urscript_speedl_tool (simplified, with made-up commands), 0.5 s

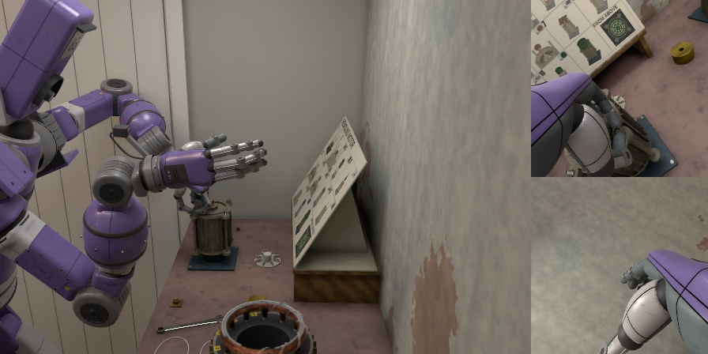R -49 258 861, 79 -17 59, 58 -10 -81, 96, tips 15 -12 123, 21 106 124, 4 106 125, -13 107 122. L -196 586 1279, -1 100 1, -99 -1 14, 1, tips 18 -34 106, 18 -57 108, 7 -43 65, -10 -41 57. Base. Camera 747, 0 35 94, 100 0 0

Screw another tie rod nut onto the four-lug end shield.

right: speedl(in_tool([0.000, 0.000, 0.000, 0.00, 0.00, 0.00]), a=5)
right: rq_move(0)
right: set_thumb([0.000, 0.000, 0.000])
right: set_index([0.000, 0.000, 0.000])
right: set_middle([0.000, 0.000, 0.000])
right: set_ring([0.000, 0.000, 0.000])
left: speedl(in_tool([0.004, -0.002, 0.000, 0.00, 0.00, 1.42]), a=5)
left: rq_move(255)
left: set_thumb([0.000, 0.000, 0.000])
left: set_index([0.000, 0.000, 0.000])
left: set_middle([0.000, -0.002, -0.002])
left: set_ring([0.000, 0.000, 0.000])
set_base([0.000, 0.000, 0.000])
